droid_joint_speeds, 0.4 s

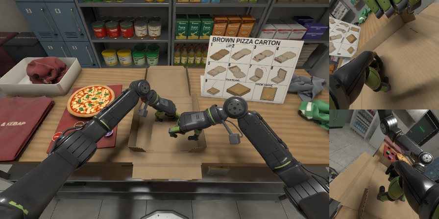R joints 28 32 -31 108 83 -78 -47, 395 -65 75, 0 26 -97, 1 97 26, 26, tips 17 19 106, 16 75 107, 6 43 74, -10 40 66, -22 39 59. L joints 51 8 -48 60 72 -73 -59, 531 -14 -1, 0 -2 -100, 0 100 -2, 25, tips 16 -19 106, 16 -75 108, 6 -43 74, -10 -40 66, -21 -39 60. Torso joints 431. Base. Head 0 49. Camera 99 -1 578, 66 0 -75, 0 -100 0

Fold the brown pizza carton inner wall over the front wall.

[-0.49, -0.04, 0.10, 0.54, -0.70, 0.49, 0.68, 0.74, 0.000, 0.000, 0.000, 0.000, 0.000, 0.000, 0.000, 0.000, 0.000, 0.000, 0.000, 0.000, 0.000, 0.000, 0.000, 0.00, 0.00, 0.00, 0.00, 0.00, 0.00, 0.00, 0.72, -0.002, 0.000, 0.003, 0.000, 0.000, 0.000, 0.000, 0.000, 0.000, 0.000, 0.000, 0.000, 0.000, 0.000, 0.000, -0.001, 0.000, 0.000, 0.000, 0.00, 0.00]
